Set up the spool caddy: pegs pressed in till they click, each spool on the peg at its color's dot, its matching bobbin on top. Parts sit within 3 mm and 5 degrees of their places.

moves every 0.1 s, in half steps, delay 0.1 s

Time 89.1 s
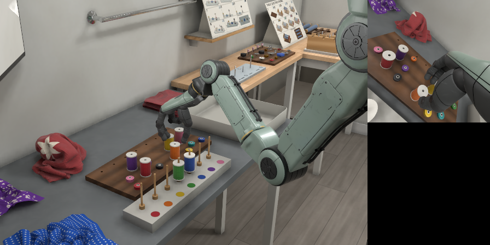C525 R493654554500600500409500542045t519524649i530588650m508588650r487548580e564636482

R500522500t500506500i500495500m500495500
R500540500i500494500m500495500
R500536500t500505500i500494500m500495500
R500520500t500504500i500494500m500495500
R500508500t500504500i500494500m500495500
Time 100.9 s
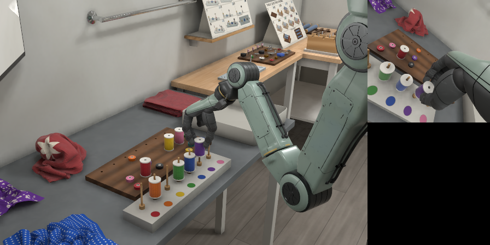C525 R513652537500600500418500557025t520533648i531576650m508577649r486551567e576645464

R502528501
R500514500
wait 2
Rt501506499i500497500m500497500
R500500500t500500501i500499500m500499500
Rt500499500i500501500m500501500
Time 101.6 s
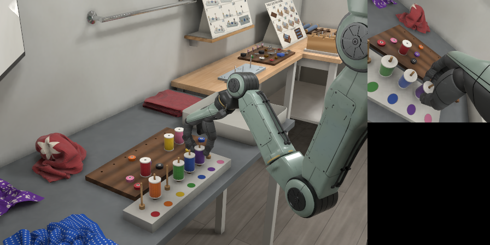C525 R513655537500600500418500557026t520532648i531577650m508577650r486551567e577645462

R500500500
R500498500t500500499i500502500m500502500
R499492502t500499500
R496472509t500495500i500506500m500506500r500500501
R492454520t500493500i500509500m500509500r500498506
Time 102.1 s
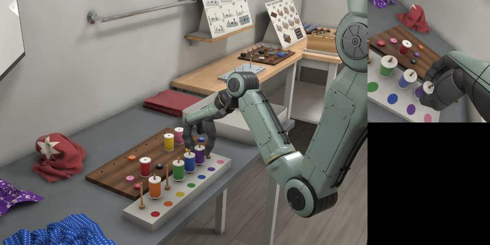C525 R513654537500600500418500557030t520530648i531579650m508579650r486551567e577645463

R483454549t500494500r500497508
R474468576t500497500r500497508
R468486591t500500501r500499506
R468502593t500501500r500500504
R468510593
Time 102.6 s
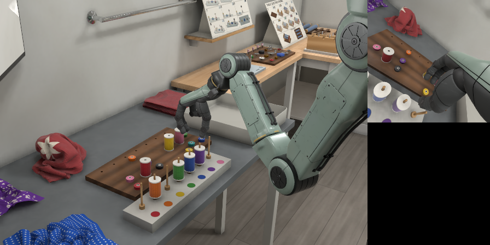C525 R507645552500600500418501557046t519523649i531587650m508588650r487548577e569639479

R468516593r500500502
R468522591r500500501
R471526585
R478526562
R488524536
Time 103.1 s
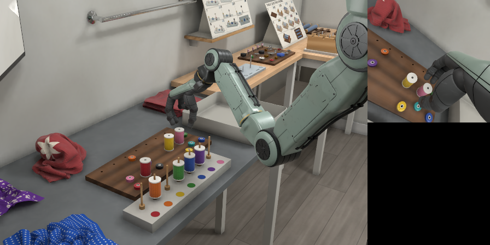C525 R498651579501600499418501557044t519524649i531588650m508588650r487548580e561627497

R494514515
R499506504
R500502500
hold
R500504500t500502500i500498500m500498500
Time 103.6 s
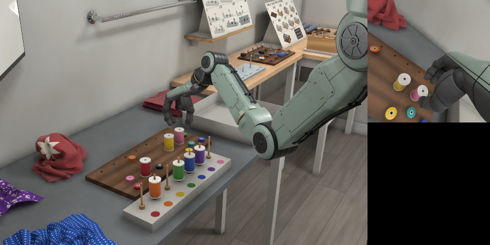C525 R497653582500600500418500557044t519524649i531588650m508588650r487548580e561627498

R500524500t500505500i500495500m500495500
R501542498m500495500
R500536500t500504500i500495500m500495500
R500520500t500504500i500495500m500495500
Rt500504500i500495500m500495500
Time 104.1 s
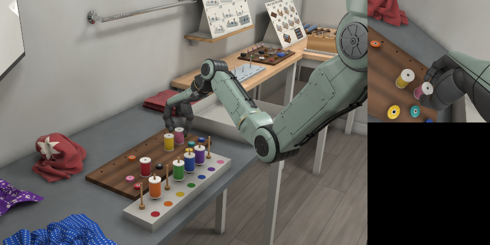C525 R497660582500600500418500557033t520530649i531581650m508582650r487548580e562628496

Rt500504500i500495500m500495500
Rt500499500i500495500m500495500
Rt500503499i499499499m500499499
Rt500509498i499498499m500498499r500500498
Rt501515497i499497499m500497498r500500496
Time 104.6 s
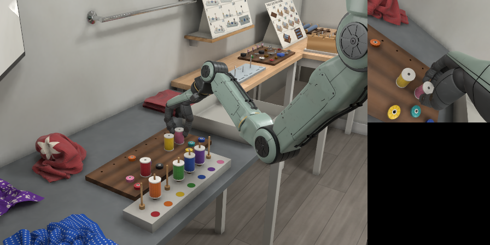C525 R497661582500600500418500557027t520531649i531577650m508578650r487548580e562629496

R500500500i499494499m500495498
R500498500i499493498m500493498r500500496
R504484495i499492498r500500497
R509466488r500500497
R520452471t501512497r500501497
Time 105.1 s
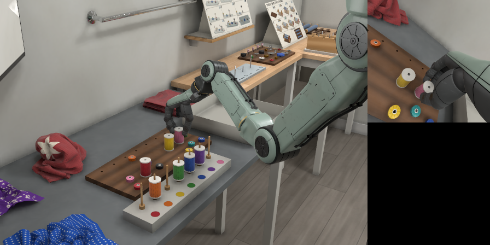C525 R497660582500600500418500557025t520533649i531577650m508578650r487548574e562629496

R534442453
R543442440r500501497
R548448433
R550452429r500501497
R550456429
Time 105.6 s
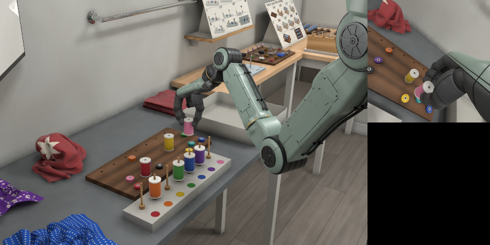C525 R508644567499600501418499558025t520533649i531577650m508578650r487550569e568635487

R551460430
R549466431r500502499
R538482446
R525498465
R511504483
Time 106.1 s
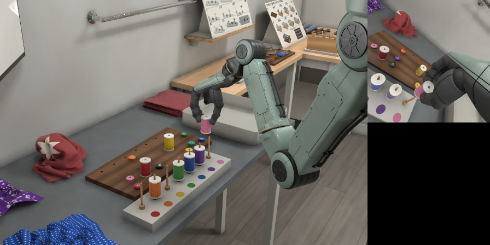C525 R519635551499600501418499558025t520533649i531577650m508578650r486552567e572639481

hold
hold
hold
R503504499
R503508497
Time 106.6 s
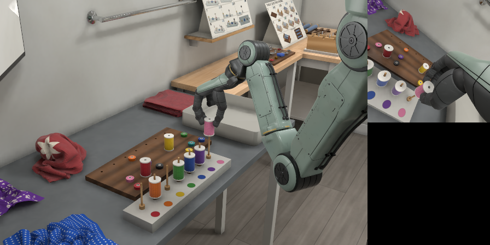C525 R521636548500600500418500557025t520533649i531577650m508578650r486552567e573639480

R503508499
R502508501
R500512500
R500516500
R500510500
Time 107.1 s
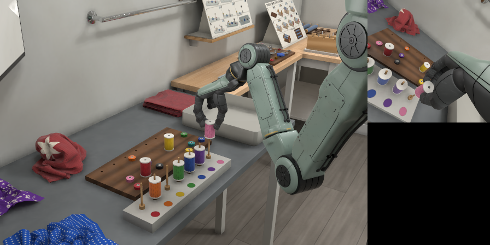C525 R521639548500600500418500557025t520533649i531577650m508578650r486552567e574641477

hold
hold
R500522500
R500546500
R500558500
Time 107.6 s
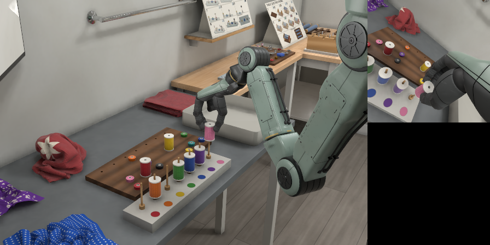C525 R521643548500600500418500557025t520533649i531577650m508578650r486552567e575642474

R500558500
R500546500
R500530500
R500512500
hold
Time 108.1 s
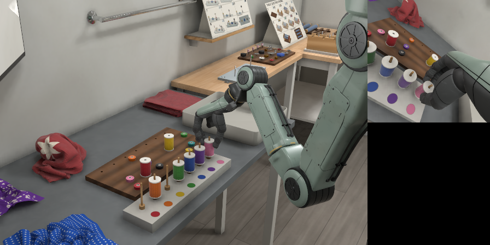C525 R521655548500600500418500557025t520533649i531577650m508578650r486552567e578644469

hold
Rt501510498i499495499m500495498
Rt500503499i500498499m500498499
R500500500t500499500i500501500m500501500
R500498500
Ri500501500m500501500
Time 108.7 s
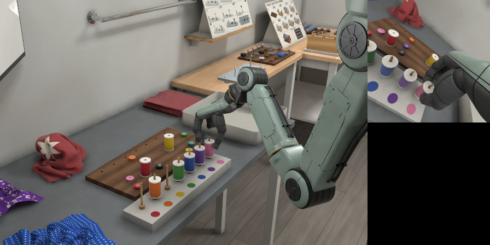C525 R521655548500600500418500557028t520531649i531578650m508579650r486552567e578644469

R500492500t500499500i500501500m500501500
R497472501t500497500i500503500m500503500
R491454505t500493500i500508500m500508500r500498504
R471444519t500493500i500509500m500509500r500497507
R451448532t500496500m500506500r500497508
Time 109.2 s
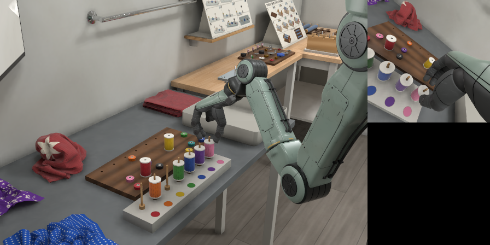C525 R520648549500600500418500557039t519526649i531584650m508585650r487551569e576643472

R436470543m500502500r500499507
R427498549r500500505
R424516550r500500503
R425526548r500500502
R430534546
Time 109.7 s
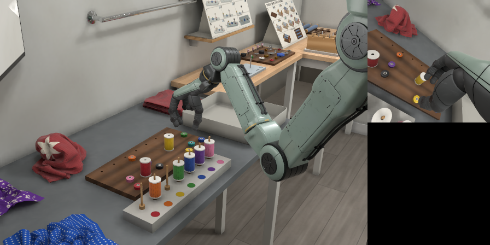C525 R499646563501600499418501557046t519524649i531589650m508588650r487549579e563634487

R436536541
R454534529
R474528518
R490516509
R499506502
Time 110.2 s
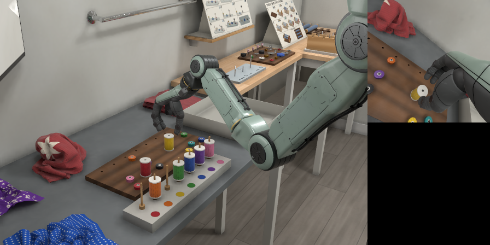C525 R488653570501600499418501557046t519524649i531589650m508588650r487549579e558630491

hold
hold
R500524500t500502500i500498500m500498500
R500544500t500505500i500494500m500494500
R500538500t500505500
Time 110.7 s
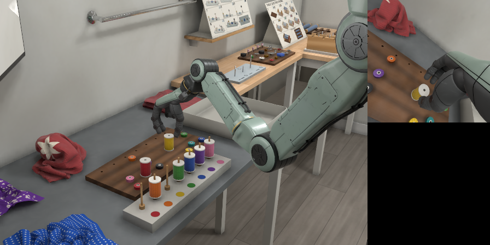C525 R488659570500600500418500557041t520526649i531586650m508586650r487549579e559631489

R500518500t500505500i500494500m500494500
R500508500t500504500i500494500m500494500
Rt500504500i500494500m500494500
Rt500504500i500494500m500494500
Rt499500500i499494500m500499500
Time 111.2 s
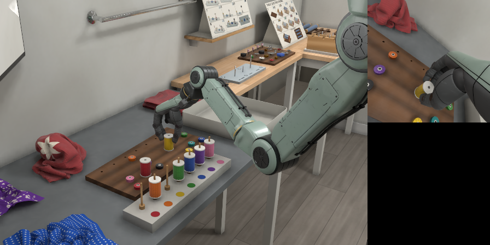C525 R488661570500600500418500557027t520531649i531577650m508578651r487549579e560632489

Rt500505499i499498499m500498499
Rt501511497i499497498m500496497r500500497
Rm500496498
R500496496r500500496
R501480481r500500497
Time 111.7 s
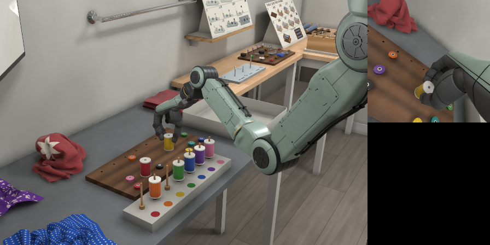C525 R488661570500600500418500557026t520532648i531577650m508577650r487549576e560632488

R500462461i499495499r500500497
R501452434m499495498r500500497
R501452410t501510498i499494499m499494498r500501497
R502456397498500499500t501512498r500501497
R501460395t501512497i499494498m500494498r500501497
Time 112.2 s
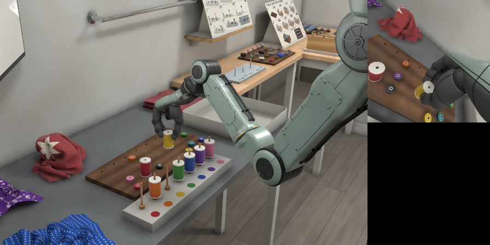C525 R488649550500600501418499558025t520532648i531577650m508577650r487550571e561637479

R501462395r500501497
R501464395
R501464395r500501498
R501464395
R501466395
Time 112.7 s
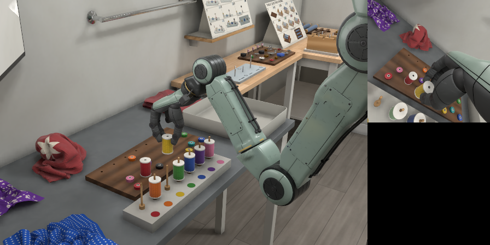C525 R488640524499600501418499558025t520533648i531577650m508577650r487551568e562641469

R501472399
R499488420
R501502444
R500504472
hold
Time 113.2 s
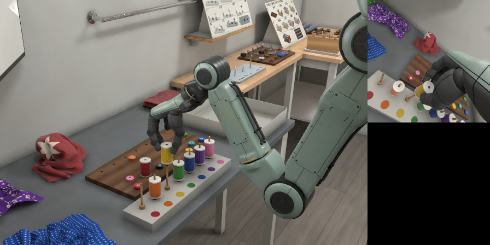C525 R489636503500600501418500558025t520533648i531577650m508577650r487551567e563643459

hold
hold
R501504498
R501510498
R501512498
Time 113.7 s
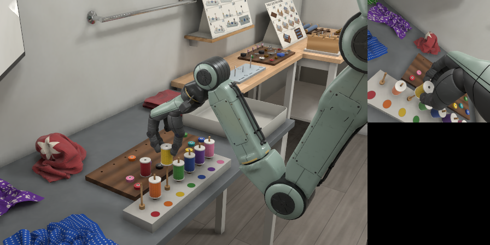C525 R489636502500600500418500557025t520533648i531577650m508577650r487551567e564643459

R500510500t500512497
R500512500
R502514501
R502510501
hold
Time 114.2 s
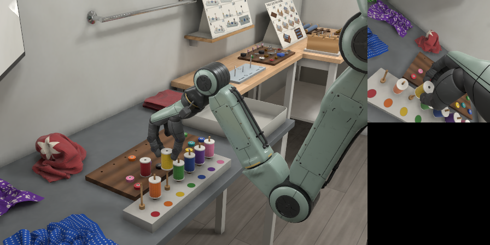C525 R489640502500600500418500557025t519533648i531577650m508577650r487551567e567644457

hold
hold
R500522500
R500544500
R501558498
R501558498
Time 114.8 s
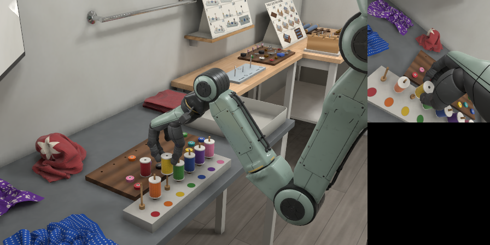C525 R489645502501600500418501557025t519533648i531577650m508577650r487551567e570645455

R500546500
R500530500
R500514500
hold
hold
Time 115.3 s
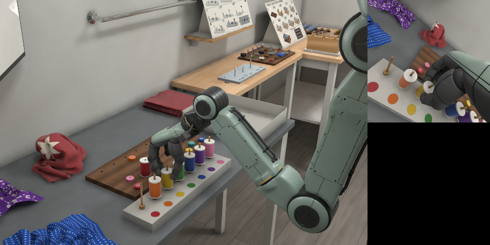C525 R489655502500600500418500557025t519533648i531577650m508577650r487551567e576647451

Rt500509498i500496499m500496499
R500500500t500503500i500499500m500498500
Rt500499500i500501500m500501500
R500498500
Ri500501500m500501500
R500494500t500499500i500501500m500501500
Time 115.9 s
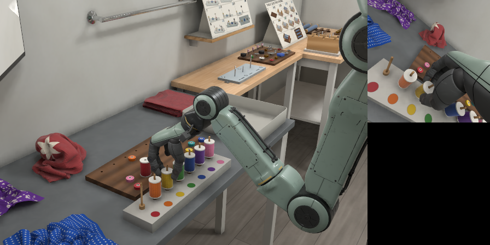C525 R489655502500600500418500557029t519531649i531578650m508578650r487551567e576647451

R499474504t500497500i500503500m500503500
R494456510t500493500i500507500m500509500r500499504
R479458532t500493500i500508500r500497507
R462470554t500496500r500497508
R453494565t500499500i500503500r500499507
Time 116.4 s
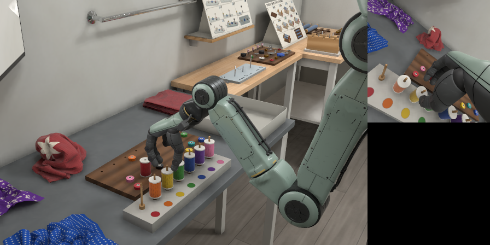C525 R486647507500600500418500557043t519524649i531586650m508587650r487549573e566644458

R453516570r500500505
R455526566
R458526563r500500502
R466524547
R477518530
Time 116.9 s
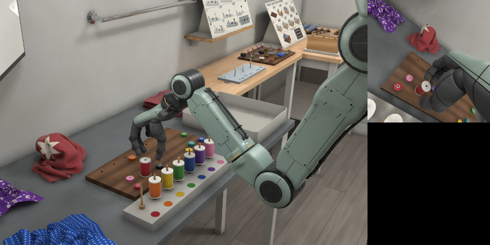C525 R473652525501600499418501557045t519524649i531588650m508588650r487548579e557639468

R490510513
hold
hold
hold
R500524500t500502500i500498500m500498500
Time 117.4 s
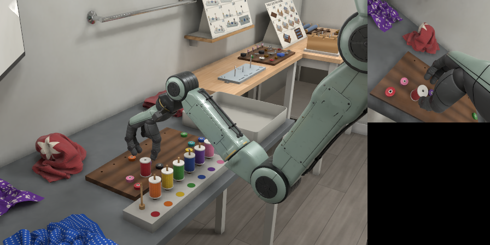C525 R471653528500600500418500557045t519524649i531588650m508588650r487548580e557639468

R500544500t500505500i500495500m500495500
R500538500m500495500
R500520500t500504500i500495500m500494500
R500508500t500504500i500495500m500495500
Ri500495500m500494500
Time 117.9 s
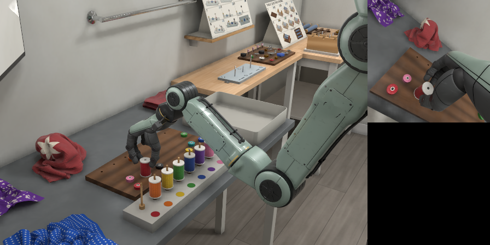C525 R471661528500600500418500557035t519529649i531583650m508582650r487548580e559640466

Rt500504500i500495500m500494500
Rt500499500i500495500m500499500
Ri500495500
Rt500505499i499499499m500497498
Rt501511498i499499499m500494498r500500497
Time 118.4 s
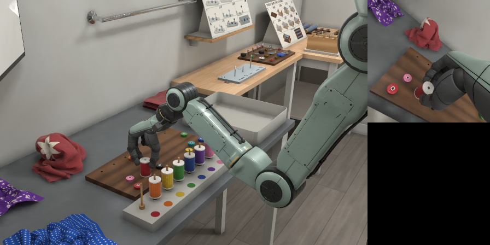C525 R471661528500600500418500557029t519529649i531576650m508578650r487548580e559641466

R501498498t501510498m500495499r500500496
R502484490t501509498i500497499
R501468477t501509498i499496499m500495498r500500497
R502454451m500494498r500500497
R503446428t501510498i499495499r500500497
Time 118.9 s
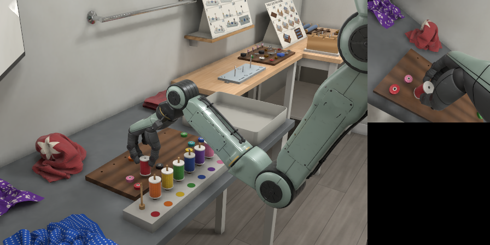C525 R471656524500600500418500558026t519532648i531577650m508577650r487548575e559641465

R502446413500500500500m500494498r500501497
R503448406t501512497m500493497r500501497
R503452405i499495498r500501497
R502454404r500501497
R502456404
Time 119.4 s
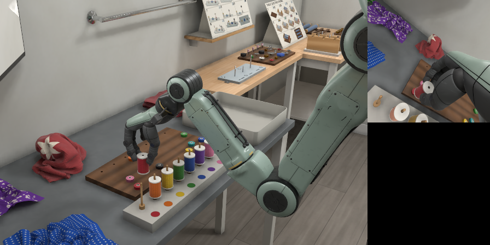C525 R472643502499600501418499558025t520532648i531576650m508576650r487549570e558642458

R503462406r500501498
R503480426
R502496451
R501502477
R498500493
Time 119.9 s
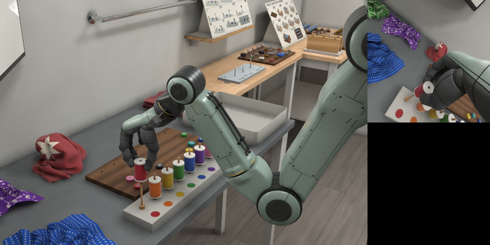C525 R473636481499600501418499558025t520532648i530576649m508576650r487551567e556642451

hold
hold
R503504499
R504508500
R502510501
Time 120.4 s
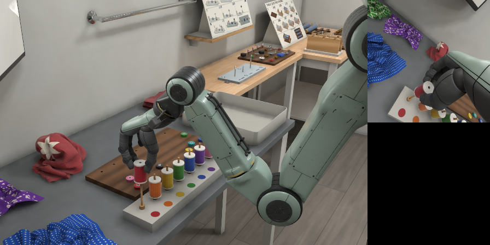C525 R473636480500600500418500558025t520532648i530576649m508576650r487551567e557642451

R500510500
R500512500
R500514500
hold
hold
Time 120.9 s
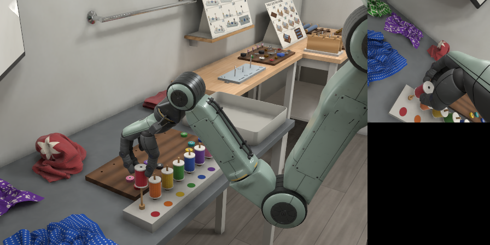C525 R473640480500600500418500558025t520532648i530576649m508576650r487551567e559643450

R500500500
hold
R502504501
R500522500
R500544500
R498556499
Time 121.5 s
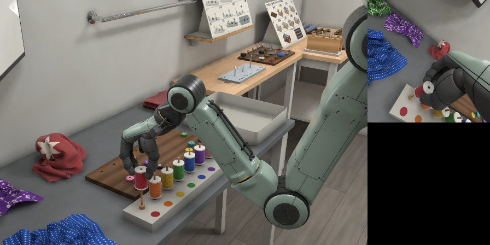C525 R473643480500600500418500557025t520532648i530576649m508576650r487551567e563644450

R500558500
R501546498t500512497i500495499m499493497r500501500
R501530498
R500514500
hold
